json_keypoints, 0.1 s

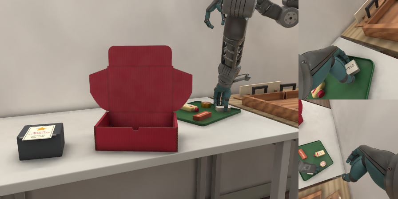R 358 -61 1211, -24 -9 -97, 91 33 -26, 40, tips 15 19 124, 21 74 125, 4 75 125, -12 75 122. L 245 58 820, 1 0 -100, -67 74 -1, 48, tips 15 -15 124, 21 -77 125, 4 -79 126, -12 -79 122. Base. Camera -302 1226 1145, 64 -74 -22, -76 -66 -1
{"right": {"points": [387.4, -50.1, 1327.3, 331.2, -70.6, 1219.1, 385.7, -50.6, 1203.6], "thumb": [15.3, 19.4, 123.9], "index": [21.0, 74.3, 124.9], "middle": [4.1, 74.6, 124.9], "ring": [-12.5, 75.2, 121.8]}, "left": {"points": [244.3, 57.6, 940.5, 222.7, 82.9, 820.3, 268.1, 32.3, 820.7], "thumb": [15.5, -14.8, 124.5], "index": [21.4, -76.7, 125.1], "middle": [4.1, -78.6, 125.6], "ring": [-12.2, -78.9, 121.8]}, "base": [0.0, 0.0, 0.000]}

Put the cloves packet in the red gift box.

{"right": {"points": [387.4, -50.3, 1327.2, 331.0, -70.8, 1219.0, 385.7, -50.8, 1203.5], "thumb": [14.5, 18.4, 123.9], "index": [20.9, 74.5, 125.0], "middle": [4.0, 74.9, 124.9], "ring": [-12.5, 75.0, 121.8]}, "left": {"points": [244.4, 57.6, 940.5, 225.3, 80.1, 820.4, 265.6, 35.2, 820.7], "thumb": [15.5, -18.8, 124.5], "index": [21.4, -73.5, 125.1], "middle": [4.1, -72.6, 125.6], "ring": [-12.2, -73.9, 121.7]}, "base": [0.0, 0.1, 0.000]}
